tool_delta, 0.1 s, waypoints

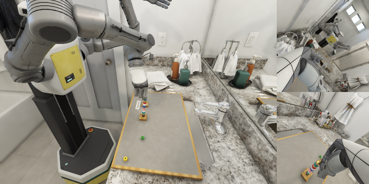R 11 365 500, 1 100 -2, 18 -2 -98, 0, tips 19 44 121, 20 58 122, 7 48 69, -11 46 61. L 111 -39 838, 26 19 -95, -88 -35 -32, 104, tips 9 10 133, 25 -112 135, 7 -113 135, -11 -113 131. Base. Camera 512, -1 55 83, 100 2 0

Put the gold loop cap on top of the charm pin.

R500498500499498557500t500504499i500496499m500501499r500500500 L500500500500500500500 B499500500
